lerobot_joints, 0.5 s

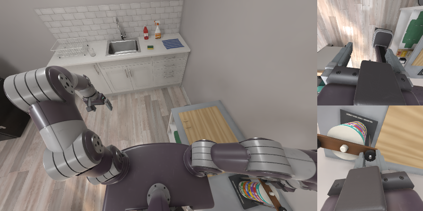R joints 103 46 29 73 0 31 133, -43 -627 244, 0 0 -100, 83 56 0, 32. L joints 23 4 36 94 0 46 -23, 388 329 432, 0 0 -100, 0 -100 0, 94. Torso joints 960. Base. Camera 10 -6 1004, 55 -3 -83, -6 -100 0
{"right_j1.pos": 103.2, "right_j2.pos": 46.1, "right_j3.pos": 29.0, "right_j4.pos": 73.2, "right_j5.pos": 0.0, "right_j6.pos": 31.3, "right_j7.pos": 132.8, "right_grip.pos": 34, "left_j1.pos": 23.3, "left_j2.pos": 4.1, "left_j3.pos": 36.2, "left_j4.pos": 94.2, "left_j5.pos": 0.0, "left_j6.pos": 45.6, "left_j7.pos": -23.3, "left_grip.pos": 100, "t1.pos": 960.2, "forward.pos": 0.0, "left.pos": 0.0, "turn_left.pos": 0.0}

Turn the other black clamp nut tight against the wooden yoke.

{"right_j1.pos": 103.1, "right_j2.pos": 46.3, "right_j3.pos": 28.9, "right_j4.pos": 73.0, "right_j5.pos": -0.1, "right_j6.pos": 31.7, "right_j7.pos": 147.4, "right_grip.pos": 22, "left_j1.pos": 23.3, "left_j2.pos": 4.1, "left_j3.pos": 36.2, "left_j4.pos": 94.2, "left_j5.pos": 0.0, "left_j6.pos": 45.6, "left_j7.pos": -23.3, "left_grip.pos": 100, "t1.pos": 960.2, "forward.pos": 0.0, "left.pos": 0.0, "turn_left.pos": 0.0}
